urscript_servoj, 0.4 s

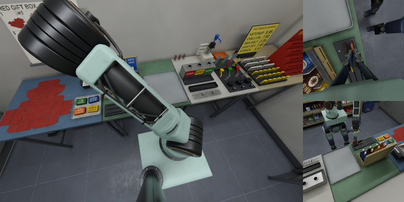R joints -60 42 -42 129 -119 -31 60, 363 146 89, 0 0 -100, -100 0 0, 3. Torso joints 438. Base. Camera -15 121 757, 49 -10 -87, -20 -98 0
servoj([-1.0514, 0.7410, -0.7250, 2.2547, -2.0847, -0.5419, 1.0511])
rq_move(250)
set_torso([0.438])
set_base([0.000, 0.000, 0.0000])

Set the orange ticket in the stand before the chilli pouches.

servoj([-1.2043, 0.7748, -0.8444, 2.0568, -2.2378, -0.7193, 1.3299])
rq_move(255)
